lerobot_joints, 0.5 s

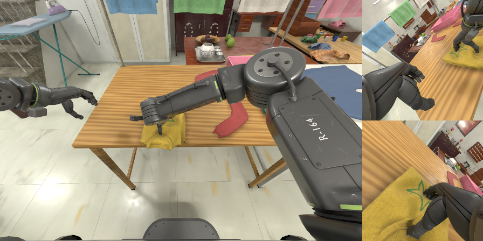R joints 104 -1 -117 95 65 -73 112, 505 79 798, 0 0 -100, 99 -15 0, 81, tips 14 -6 103, 17 89 104, 3 90 105, -10 90 102, -23 88 86. L joints 123 91 -112 123 88 -52 10, 464 326 931, 16 -8 -98, -90 41 -18, 50, tips 13 -8 104, 17 -71 105, 3 -70 105, -11 -71 102, -23 -73 92. Torso joints 578. Base. Head 0 48. Camera 132 2 1247, 67 0 -75, 0 -100 0
{"right_j1.pos": 104.4, "right_j2.pos": -0.5, "right_j3.pos": -116.5, "right_j4.pos": 94.8, "right_j5.pos": 65.0, "right_j6.pos": -72.9, "right_j7.pos": 112.1, "right_grip.pos": 100, "right_thumb_x.pos": 13.7, "right_thumb_y.pos": -6.2, "right_thumb_z.pos": 102.8, "right_index_x.pos": 17.5, "right_index_y.pos": 89.0, "right_index_z.pos": 103.9, "right_middle_x.pos": 2.9, "right_middle_y.pos": 89.8, "right_middle_z.pos": 105.2, "right_ring_x.pos": -10.3, "right_ring_y.pos": 90.4, "right_ring_z.pos": 101.7, "right_little_x.pos": -23.4, "right_little_y.pos": 87.6, "right_little_z.pos": 85.9, "left_j1.pos": 122.5, "left_j2.pos": 91.1, "left_j3.pos": -112.0, "left_j4.pos": 122.8, "left_j5.pos": 88.3, "left_j6.pos": -52.4, "left_j7.pos": 9.5, "left_grip.pos": 62, "left_thumb_x.pos": 12.8, "left_thumb_y.pos": -8.0, "left_thumb_z.pos": 103.8, "left_index_x.pos": 17.4, "left_index_y.pos": -70.7, "left_index_z.pos": 105.0, "left_middle_x.pos": 3.2, "left_middle_y.pos": -70.4, "left_middle_z.pos": 105.0, "left_ring_x.pos": -10.8, "left_ring_y.pos": -70.8, "left_ring_z.pos": 102.3, "left_little_x.pos": -23.4, "left_little_y.pos": -72.6, "left_little_z.pos": 91.6, "t1.pos": 578.4, "forward.pos": 0.0, "left.pos": 0.0, "turn_left.pos": 0.0, "pan.pos": 0.0, "tilt.pos": 48.1}

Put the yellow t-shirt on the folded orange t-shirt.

{"right_j1.pos": 104.4, "right_j2.pos": -0.6, "right_j3.pos": -116.6, "right_j4.pos": 94.8, "right_j5.pos": 64.9, "right_j6.pos": -72.8, "right_j7.pos": 112.2, "right_grip.pos": 100, "right_thumb_x.pos": 13.8, "right_thumb_y.pos": -6.5, "right_thumb_z.pos": 102.7, "right_index_x.pos": 17.5, "right_index_y.pos": 89.3, "right_index_z.pos": 104.1, "right_middle_x.pos": 3.9, "right_middle_y.pos": 87.8, "right_middle_z.pos": 105.2, "right_ring_x.pos": -10.3, "right_ring_y.pos": 90.4, "right_ring_z.pos": 101.7, "right_little_x.pos": -23.3, "right_little_y.pos": 87.6, "right_little_z.pos": 86.0, "left_j1.pos": 122.5, "left_j2.pos": 91.1, "left_j3.pos": -112.0, "left_j4.pos": 122.8, "left_j5.pos": 88.4, "left_j6.pos": -52.4, "left_j7.pos": 9.5, "left_grip.pos": 62, "left_thumb_x.pos": 12.9, "left_thumb_y.pos": -8.0, "left_thumb_z.pos": 103.8, "left_index_x.pos": 17.4, "left_index_y.pos": -70.9, "left_index_z.pos": 105.0, "left_middle_x.pos": 3.3, "left_middle_y.pos": -70.1, "left_middle_z.pos": 104.9, "left_ring_x.pos": -10.7, "left_ring_y.pos": -70.9, "left_ring_z.pos": 102.3, "left_little_x.pos": -23.4, "left_little_y.pos": -72.4, "left_little_z.pos": 91.5, "t1.pos": 578.4, "forward.pos": -21.8, "left.pos": -0.2, "turn_left.pos": 0.1, "pan.pos": 0.0, "tilt.pos": 48.0}
